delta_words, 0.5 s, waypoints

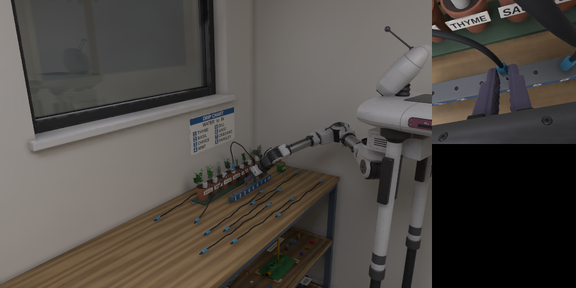R 148 723 1768, -55 72 43, 62 0 78, 13. Base. Camera 1660, -1 28 96, 100 3 0

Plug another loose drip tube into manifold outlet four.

R right 1 down 22 tipaway 0 close 13 B500500500
